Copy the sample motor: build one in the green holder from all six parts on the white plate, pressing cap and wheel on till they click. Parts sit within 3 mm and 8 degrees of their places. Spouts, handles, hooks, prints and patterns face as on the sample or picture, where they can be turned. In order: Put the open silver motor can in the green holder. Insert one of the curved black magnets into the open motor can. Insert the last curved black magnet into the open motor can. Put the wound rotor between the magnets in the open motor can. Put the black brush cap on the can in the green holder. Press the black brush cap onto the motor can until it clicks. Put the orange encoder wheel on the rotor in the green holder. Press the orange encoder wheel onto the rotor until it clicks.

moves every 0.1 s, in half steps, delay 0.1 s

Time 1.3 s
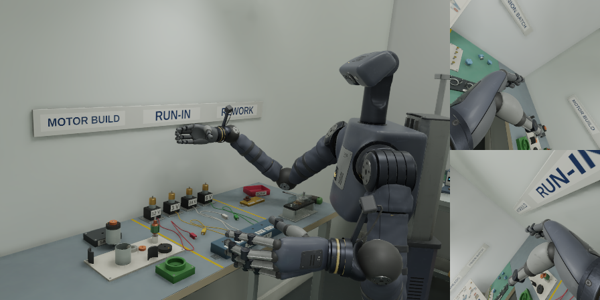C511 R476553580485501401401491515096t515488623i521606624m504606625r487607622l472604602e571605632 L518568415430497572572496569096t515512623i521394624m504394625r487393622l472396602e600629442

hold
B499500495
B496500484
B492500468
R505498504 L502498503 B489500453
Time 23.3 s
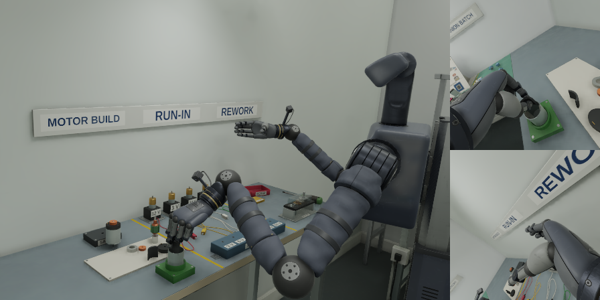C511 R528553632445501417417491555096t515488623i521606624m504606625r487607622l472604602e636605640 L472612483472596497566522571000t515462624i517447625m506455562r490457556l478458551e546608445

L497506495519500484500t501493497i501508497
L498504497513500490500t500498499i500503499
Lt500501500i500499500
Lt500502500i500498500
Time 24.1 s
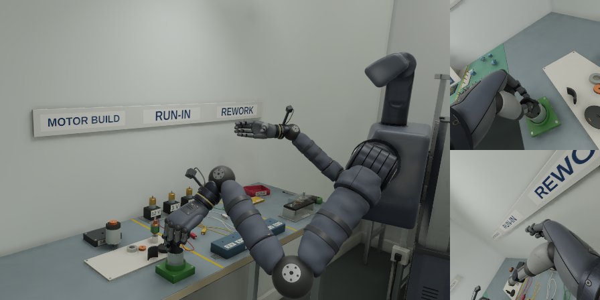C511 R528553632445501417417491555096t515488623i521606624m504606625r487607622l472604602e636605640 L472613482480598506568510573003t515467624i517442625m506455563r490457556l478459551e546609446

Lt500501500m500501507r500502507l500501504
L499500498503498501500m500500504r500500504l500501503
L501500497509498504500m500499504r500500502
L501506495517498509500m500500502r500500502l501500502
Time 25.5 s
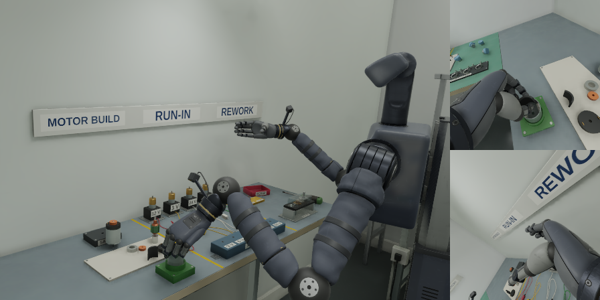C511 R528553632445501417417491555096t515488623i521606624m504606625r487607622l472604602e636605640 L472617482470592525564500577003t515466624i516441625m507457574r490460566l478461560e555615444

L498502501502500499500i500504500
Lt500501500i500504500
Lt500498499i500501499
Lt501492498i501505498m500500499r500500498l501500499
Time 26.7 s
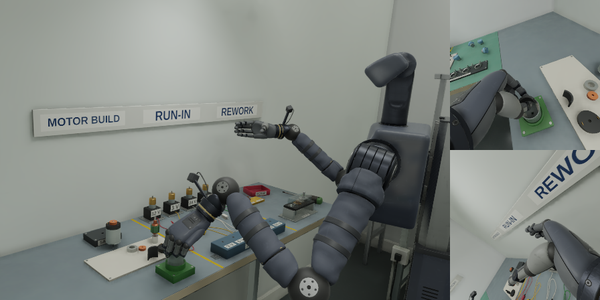C511 R528553632445501417417491555096t515488623i521606624m504606625r487607622l472604602e636605640 L472617482471592525564500577000t515462624i516445625m507457568r490460560l479461554e555615444

Lm500500497r500499498l500499498
Lt501493498i501507498m500500499r500500499l500500499
L500498500t500499500i500501500m500500501r500500501l500501501
L499498498t500501500i500499500m500500502
Lr500500501
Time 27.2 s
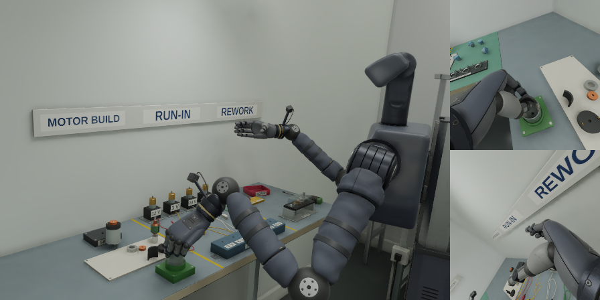C511 R528553632445501417417491555096t515488623i521606624m504606625r487607622l472604602e636605640 L472617482471592525564500576000t515463624i516444625m507456566r490460558l479461553e555615444

hold
hold
L502498499t501500500i500498500
L503496501498500501500t501500499
L501492502495500503500
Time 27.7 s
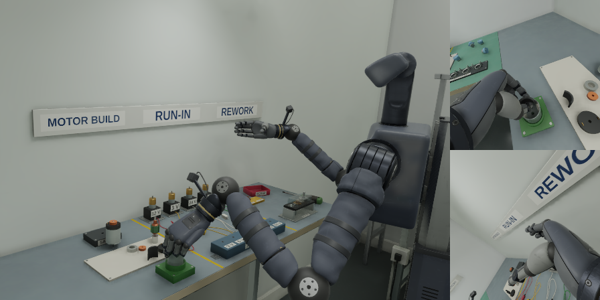C511 R528553632445501417417491555096t515488623i521606624m504606625r487607622l472604602e636605640 L472617482471592525564500576000t515465624i516443625m507456567r490460559l479461553e555615444

L502486503490500506500t500500499
L503482505485500506500
L503478505482502506500
L502480503481502504500
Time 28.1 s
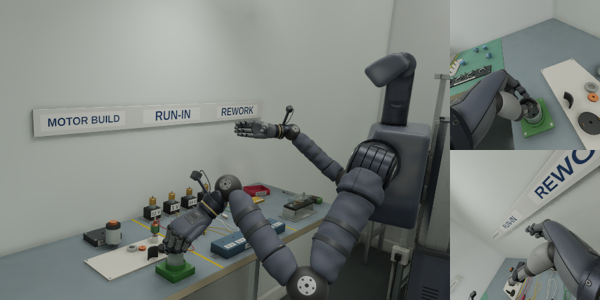C511 R528553632445501417417491555096t515488623i521606624m504606625r487607622l472604602e636605640 L472614482467593517564509576001t515465623i516442625m507456567r490460559l479461553e553613444

L502484503483500503500t500500501e484484496
hold
L500498500
L500500500m500500502r500500502l500500502
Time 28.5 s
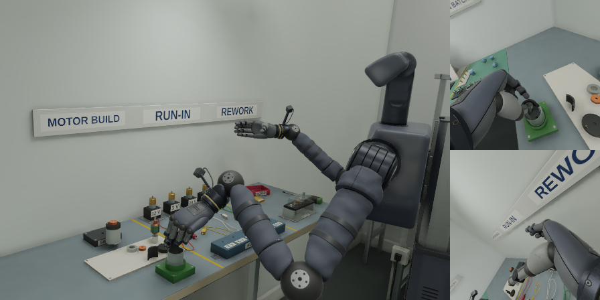C511 R528553632445501417417491555096t515488623i521606624m504606625r487607622l472604602e636605640 L472611482465593508564517575002t515465624i516442625m507456567r490460559l479461553e551611443

hold
Lt500496500i500503500m499500507r500500507l500500506
L501500502498500501500
L501502502497500502500t500499500i500504500
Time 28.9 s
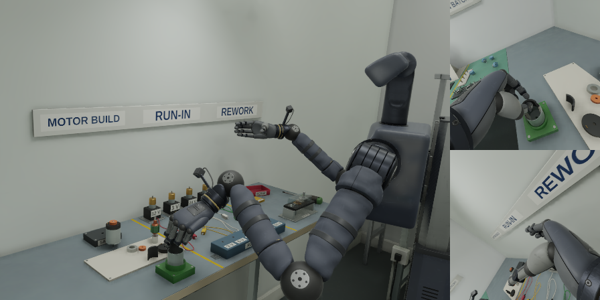C511 R528553632445501417417491555096t515488623i521606624m504606625r487607622l472604602e636605640 L472611482465593508564518574000t515463624i516444625m506457573r490460565l478461559e551611444

Lt500502500i500504500
Li501504500
L500500500t500499500i500503500
Lt501492498i501505498m500500499r500500499l501500499
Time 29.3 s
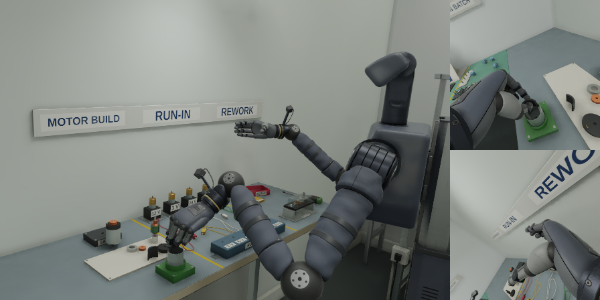C511 R528553632445501417417491555096t515488623i521606624m504606625r487607622l472604602e636605640 L472611482464593507564519574000t515465624i517447626m506456574r490460566l478461560e551611444

L498504501501502497500t501486496i502510495m500500497r500500497l501500497
L498508501501502495500t501483494i502514493
L497510499501500495500t501485495m500500497r500500497l501500497
L496514498502500492500m500500497r500500497l501499497
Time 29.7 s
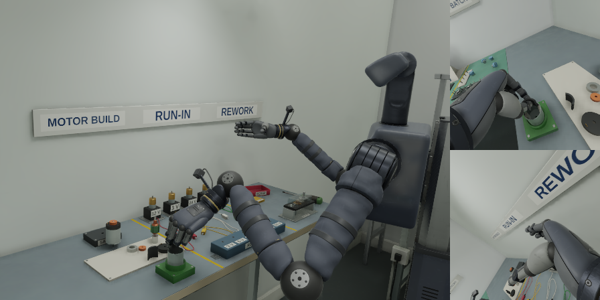C511 R528553632445501417417491555096t515488623i521606624m504606625r487607622l472604602e636605640 L472612483467594508565517574000t515462624i517448625m506456571r491460563l479461557e550611444

L498514497m500500497
L498514497i502513495m500500497r500500497l500500498
L499512498501500497500m500500497r499500497l500500498
hold
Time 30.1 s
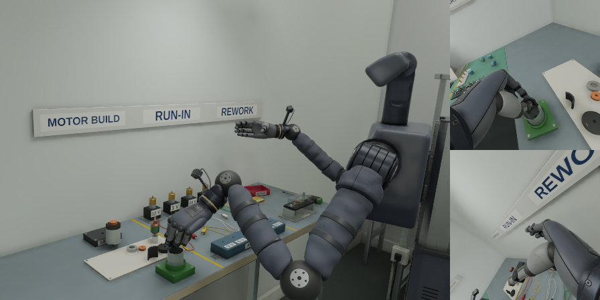C511 R528553632445501417417491555096t515488623i521606624m504606625r487607622l472604602e636605640 L472613483469595509566514574000t515461624i516448625m506456567r490460560l479461554e550611444

Lt501487495i503514494m500500497r500499497l500499498
L499508498
L498504497502500496500m500500497
L497502495m500499498r499499499l500499499
L495502496502500496500
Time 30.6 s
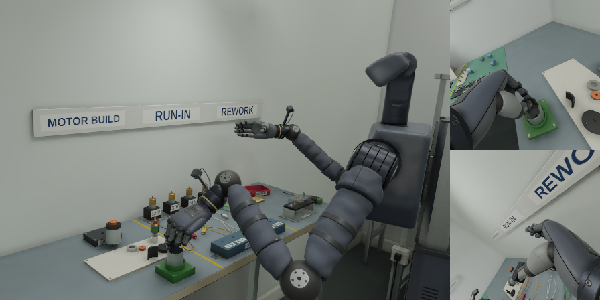C511 R528553632445501417417491555096t515488623i521606624m504606625r487607622l472604602e636605640 L472613482470595510566512574000t516461624i519448625m506456564r491459557l479460552e550611444

L497506495502500496500
L498510497504500495500r500498499l500499500
L499512498
hold
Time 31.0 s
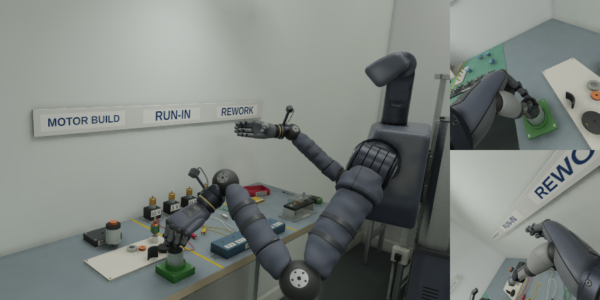C511 R528553632445501417417491555096t515488623i521606624m504606625r487607622l472604602e636605640 L471613482472595513566509574000t516461624i519448625m506455563r490457556l478458551e550611445

hold
L501504502495500503500t501489496i500511495
L504500502491500505500t500493498i500508497
L504498502t500497499i500503499
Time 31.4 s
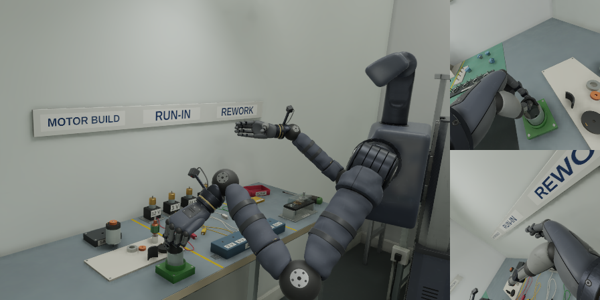C511 R528553632445501417417491555096t515488623i521606624m504606625r487607622l472604602e636605640 L472613482471595511566512574000t516461624i518448625m506455563r490457556l478458551e550611445

Lt500501500i501500500
L500500500498500501500t500502500i500498500
Lt500503500i500497500
hold
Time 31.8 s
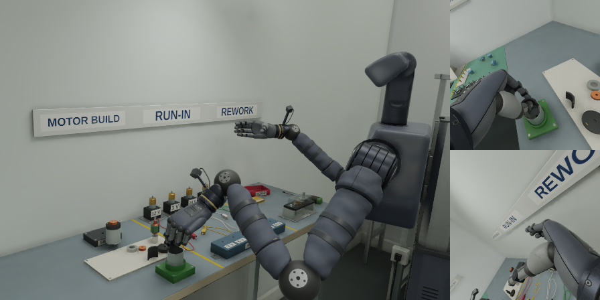C511 R528553632445501417417491555096t515488623i521606624m504606625r487607622l472604602e636605640 L472612482470595509566514574000t516464624i519446625m506455563r490457556l478458551e550611445

hold
Li499497500m500501504r500502504l501502502
Li498497500m500502507r500501503l500501503
Lt500501500i498497500m500502508r500502507l501502505
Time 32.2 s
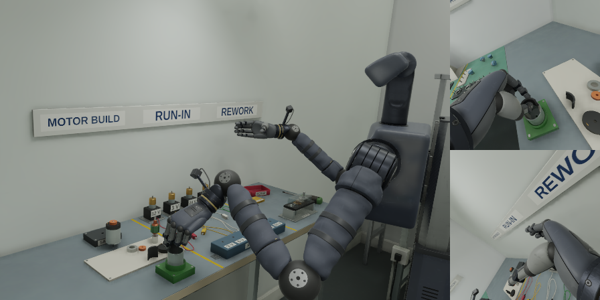C511 R528553632445501417417491555096t515488623i521606624m504606625r487607622l472604602e636605640 L472612482470595509566514574001t516465624i518443625m506456565r490458558l478459552e550611445

L500498500t499501500i499498500m500500506r500500504l500501504
L500496500498500501500i499499500r500500504
L500494500498500504500m500500502r500500502l500500502
L501484502492500507500m500500502r500500502
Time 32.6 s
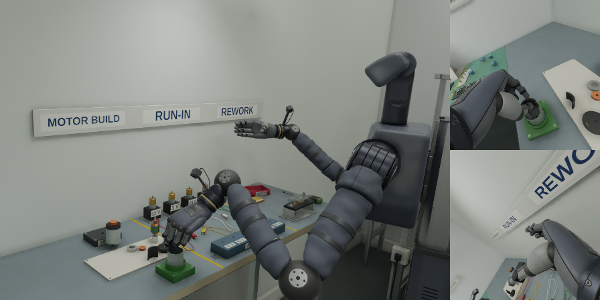C511 R528553632445501417417491555096t515488623i521606624m504606625r487607622l472604602e636605640 L472612482469595508566515574003t515466624i516440625m506457572r490459563l478460557e549611444

L503474501487500510500t500497500i500503500r500501503l501501503
L500472500483500515500i500504500r500501502
L496478498481500516500t500496500
L496488498490500511500i500503499m500500499r500500499l500500499
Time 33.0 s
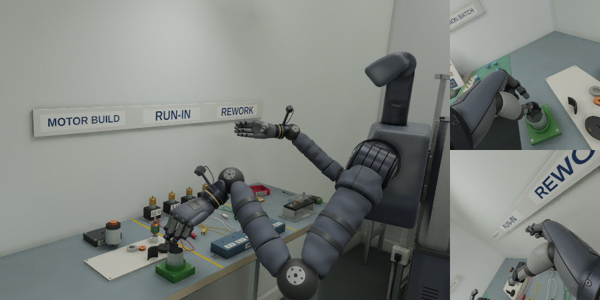C511 R528553632445501417417491555096t515488623i521606624m504606625r487607622l472604602e636605640 L472607482461592498564528572000t515464624i516443625m506457574r490460566l479461560e548609443

L499496498498500504500t500497499i500504499m500500497r500500497l500500498e498494492
Lt500501500i500501500m500499500r500500501l500499500
Lt500498499i500502499m500500499r500500499l500499499
Lm500500498r500499498l500499498
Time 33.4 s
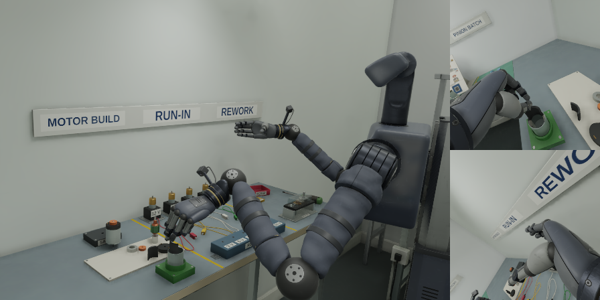C511 R528553632445501417417491555096t515488623i521606624m504606625r487607622l472604602e636605640 L471606482458591496563532571000t515462624i516446625m506456573r490460565l479461559e548608442

L500502500m500500497r500500497
L500506500t500499500m500500497r500500497l501500498
L500508500m500500498r500500498l501500498
L500510500
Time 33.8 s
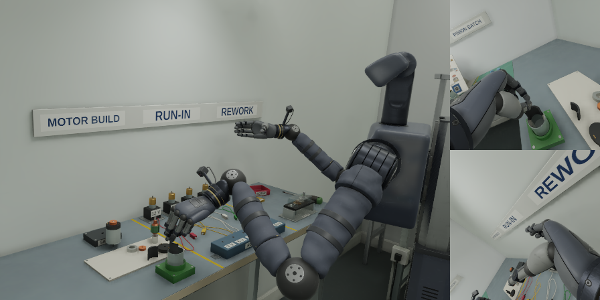C511 R528553632445501417417491555096t515488623i521606624m504606625r487607622l472604602e636605640 L471607482458591496563532571000t515461623i517447624m506456570r490460562l479460556e548609442

L499512498m500500499
L499512498i500501500
L499514498
L500518500
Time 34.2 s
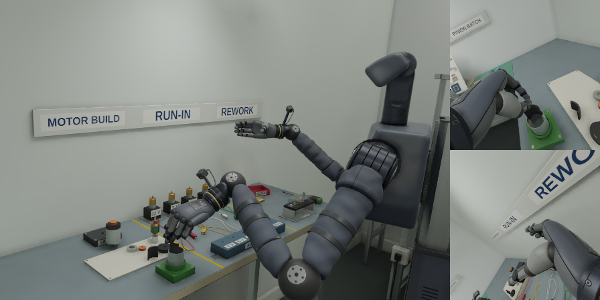C511 R528553632445501417417491555096t515488623i521606624m504606625r487607622l472604602e636605640 L471608481458591496563532571000t516458622i516446624m506456569r490459561l479460555e549609442

L501518502499500498500
hold
hold
L501496497
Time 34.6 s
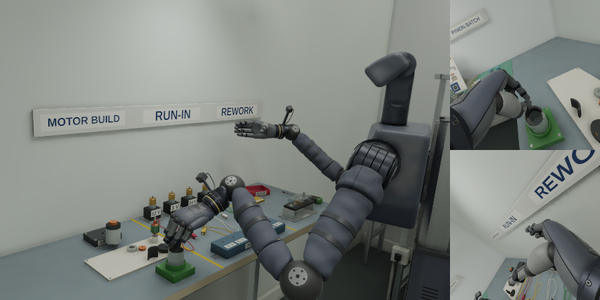C511 R528553632445501417417491555096t515488623i521606624m504606625r487607622l472604602e636605640 L471610481458591495563532571000t515459623i516446624m506456569r490459561l479460555e550610442

L500490496t500504502i500497501m500500506r500500505l500501505
L500476500495498503500
L502468508489494504500t500507501i499493501
L511474522484492508500t500506500i499494500l500500501
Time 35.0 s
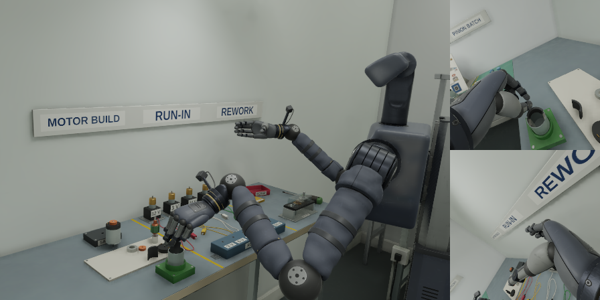C511 R528553632445501417417491555096t515488623i521606624m504606625r487607622l472604602e636605640 L471607481457590493562535571000t515463625i516444625m506456574r490460565l479461559e547608443

L516486535480492510500
L517502536479492508500e488514542
L514516531482492506500e503526547
L509514518490494503500e508520533
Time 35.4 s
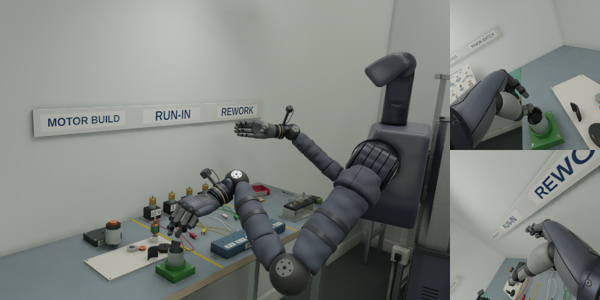C511 R528553632445501417417491555096t515488623i521606624m504606625r487607622l472604602e636605640 L474605487453585477555548568006t515468624i516439625m506456575r490459566l479461560e545611452

L503504505497498502500
hold
L499500498
L499502498
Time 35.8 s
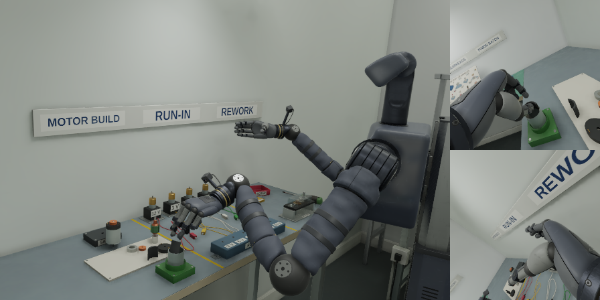C511 R528553632445501417417491555096t515488623i521606624m504606625r487607622l472604602e636605640 L475606488453584474553551568006t515468624i516439625m506456575r490459566l479461560e545612453

L496510493503498501500e512512504
L495516487503496501500t500499500e523524512
L496518486503496501500t500495499i500503499m500500499r500500499l500500499e525522511
L498514489t500496500i500502500r500501500l501500500e520516507
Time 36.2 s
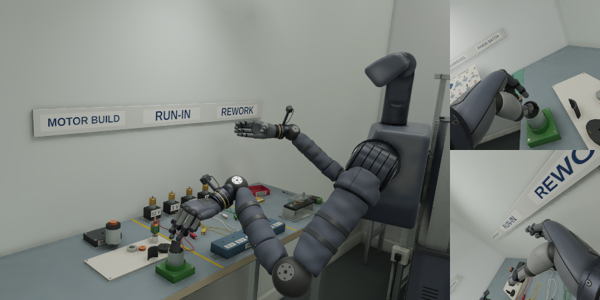C511 R528553632445501417417491555096t515488623i521606624m504606625r487607622l472604602e636605640 L474609487453584474552550569005t515468624i516439625m506456575r490459566l479461560e549616455

L500512496t500497500i500501500e516512507
L499508498t501494498i501505499m500500498r500500499l500500499e511510507
L499504498t500499500i500499500m500500501r499500500l500499500e508506505
Lt500496499i500503499m500501500r500500499l500500499
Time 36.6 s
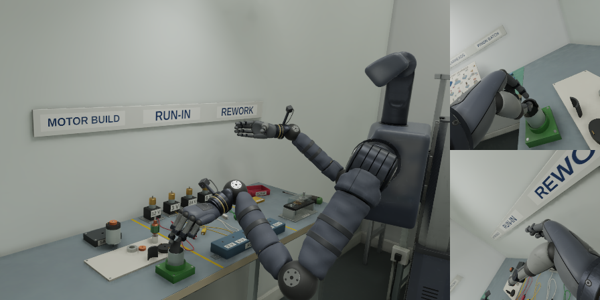C511 R528553632445501417417491555096t515488623i521606624m504606625r487607622l472604602e636605640 L473611486453584474551550570000t516462623i516443624m506456573r490460565l479461559e552618456

Lt500493498i501506498m500500497r500500497l500500498
Lt500493498m500500497l501500497
Lt501492497i501507498m500500497r500500497
Lt501492497i501507498m500500497r500500497l501499498
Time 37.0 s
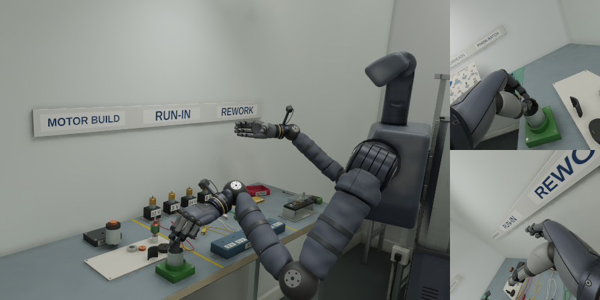C511 R528553632445501417417491555096t515488623i521606624m504606625r487607622l472604602e636605640 L473611486453584474551550570000t515460623i517444624m506456571r490460563l479461557e552618456

Lt501491497i501508497m500500497l500500498
Lm500500497r500500497l500500498
Lm500500497l500500498
Lm500500497r500499497l500499498
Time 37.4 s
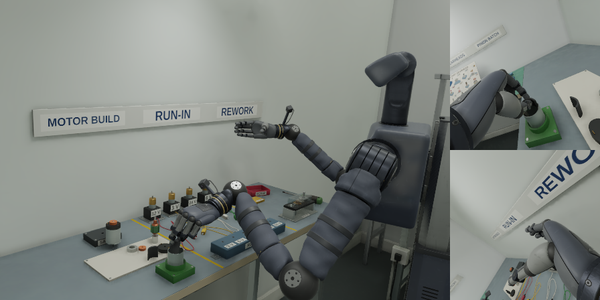C511 R528553632445501417417491555096t515488623i521606624m504606625r487607622l472604602e636605640 L473611486453584474551550570000t516460623i516445624m506456567r490460560l479461554e552618456

Lm500500497l500499498
hold
Lm500499498r499499499l500499499
L503494498507504503500e515512505
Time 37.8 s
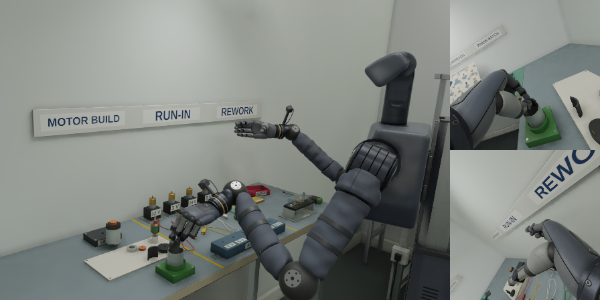C511 R528553632445501417417491555096t515488623i521606624m504606625r487607622l472604602e636605640 L473611486453584474551550570000t516460623i516445624m507456564r490459557l478459552e552618456

L505490497513506506500e528520509
L505490492523508503500m500500499r500499499l500499499e525516503
L500492488530510496500e518508494
L496494486531510489500e507502496
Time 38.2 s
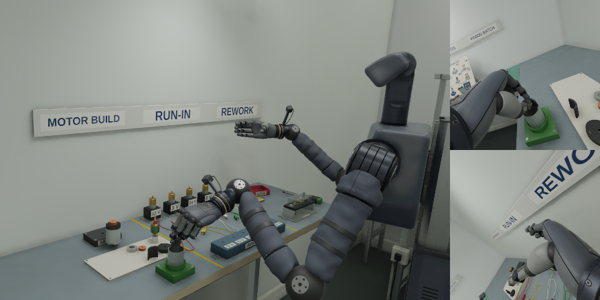C511 R528553632445501417417491555096t515488623i521606624m504606625r487607622l472604602e636605640 L474610485451587491555539574000t515460623i516445624m507455563r490458556l478458551e557621456

L495496487530508484500e498500504
L494498490528506481500e489498509
L493498492523506479500
L495498496512504488500
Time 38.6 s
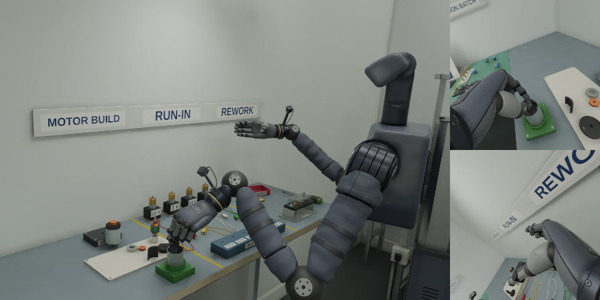C511 R528553632445501417417491555096t515488623i521606624m504606625r487607622l472604602e636605640 L473610483464592512563515576000t515460623i516445624m507455563r490458556l478458551e555621458

L499500498504500495500
hold
L502498499
L502498499497502502500t503488496i502509497r500499500
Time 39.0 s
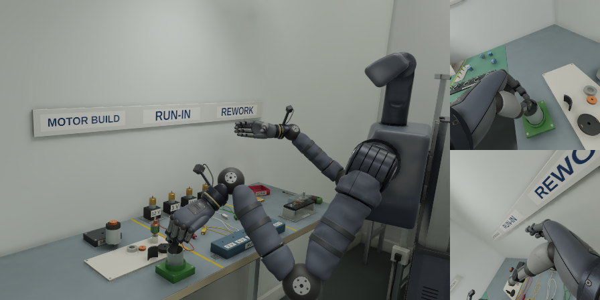C511 R528553632445501417417491555096t515488623i521606624m504606625r487607622l472604602e636605640 L473610483466593514563512576000t515460623i516445624m507455563r490458556l478458551e555620458

L501500506488506507500t503486495i502510496
L503502512479510512500i502511496
L503504510479512512500
L503506505485512509500
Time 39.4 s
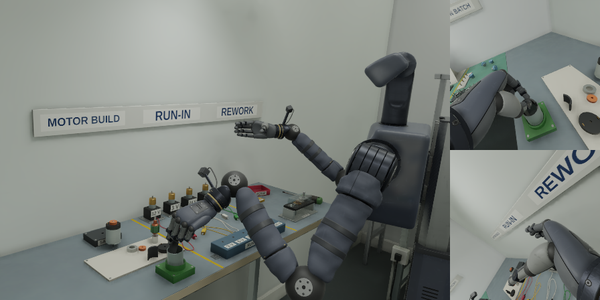C511 R528553632445501417417491555096t515488623i521606624m504606625r487607622l472604602e636605640 L473610484460591505567526570000t515459623i517445624m507455563r490457556l478458551e557621455

L500504496500508504500
L497502488515504498500
L496504486522504494500
L496504489522506494500
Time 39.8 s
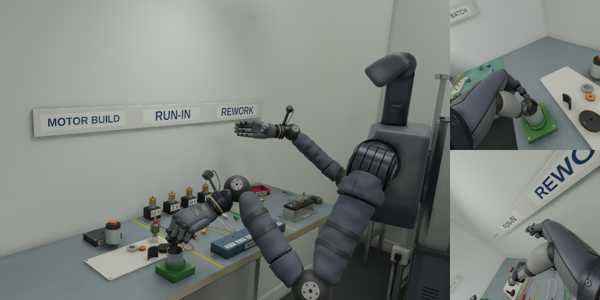C511 R528553632445501417417491555096t515488623i521606624m504606625r487607622l472604602e636605640 L473611483460591513570521568000t516459623i517445624m507455563r490457556l478458551e560621453

L497504490517504497500
L496506493511500498500
hold
hold
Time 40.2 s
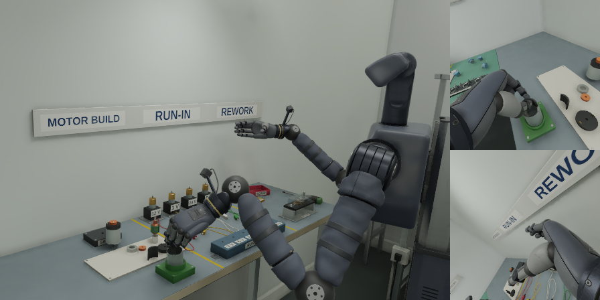C511 R528553632445501417417491555096t515488623i521606624m504606625r487607622l472604602e636605640 L472611482462590522572514569000t516459623i517446624m507455563r490457556l478458551e561622453

L499504498
hold
L499504498499500498500t503483493i502515494
L497506499494500494500t503477489i503521490
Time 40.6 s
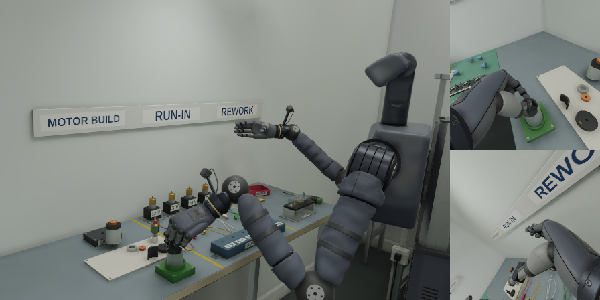C511 R528553632445501417417491555096t515488623i521606624m504606625r487607622l472604602e636605640 L472611482462590522572514568000t516459623i517446624m507455563r490457556l478458551e561622453

L497506499487500489500t504476489e480486493
L496506498484500489500t503476489i504522489
L496508498486500488500
L496510498489500490500
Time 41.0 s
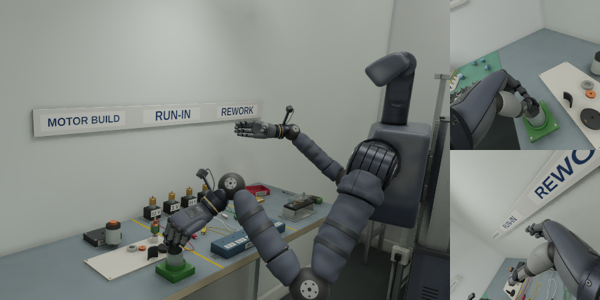C511 R528553632445501417417491555096t515488623i521606624m504606625r487607622l472604602e636605640 L472611482469594513573515567000t517458623i517445624m507455563r490457556l478458551e556619452

L496514498
L498516497
L498516497502500499500
hold
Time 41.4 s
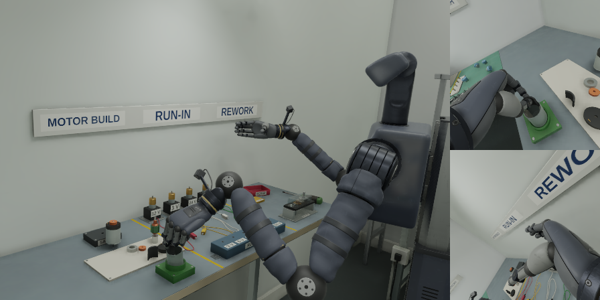C511 R528553632445501417417491555096t515488623i521606624m504606625r487607622l472604602e636605640 L471612481470595512573515567000t517457623i516444624m507455563r490457556l478458551e556619452

Lt501480490i505525488
hold
hold
L500514500500494500500
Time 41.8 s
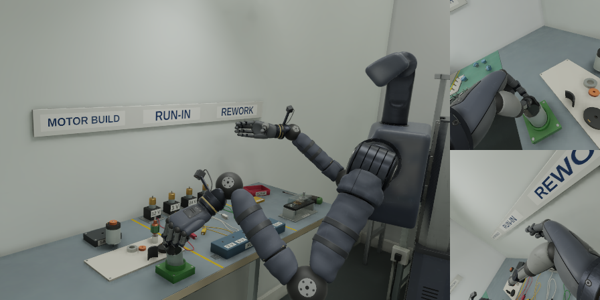C511 R528553632445501417417491555096t515488623i521606624m504606625r487607622l472604602e636605640 L471612481470594512573515567000t518456622i516444625m507455563r490457556l478458551e556619452

L502516499504484502500
L503516498507478503500t500482492i505526487
L503516498507476503500
L503516501503482501500
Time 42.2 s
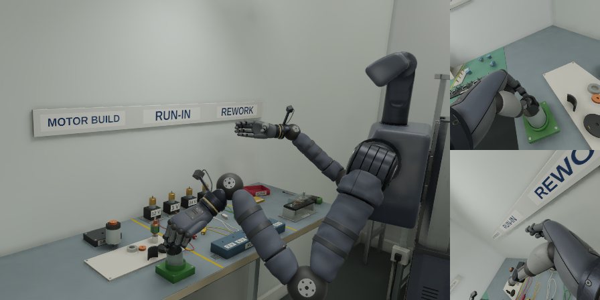C511 R528553632445501417417491555096t515488623i521606624m504606625r487607622l472604602e636605640 L472613481464593511562515577000t518455622i517443625m507455563r490457556l478458551e557621456

L499516503498492497500
L496516505495502491500
L494516506494510490500
L494516506495514491500
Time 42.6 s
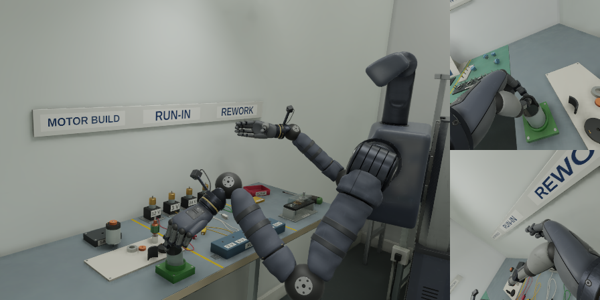C511 R528553632445501417417491555096t515488623i521606624m504606625r487607622l472604602e636605640 L471613481467594509563515576000t517455622i517443625m507455563r490457556l478458551e555620457

L498516504497516495500
L498516501498512497500t500483493i505527486
hold
L500514500501502497500
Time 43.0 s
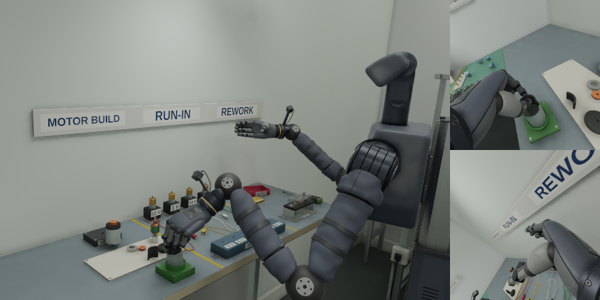C511 R528553632445501417417491555096t515488623i521606624m504606625r487607622l472604602e636605640 L471613481469594510569516571000t517456622i516444625m507455563r490457556l478458551e556620455

hold
hold
L501498502500500500500
L504496507501500502500
